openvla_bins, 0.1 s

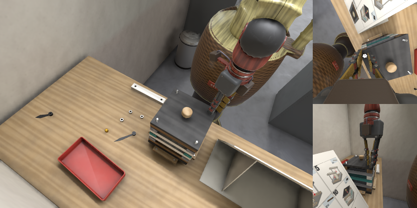R 197 12 611, -8 54 84, -77 49 -40, 19. Base. Camera 695, 8 -55 -83

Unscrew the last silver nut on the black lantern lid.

128 128 128 124 153 165 38 128 128 128
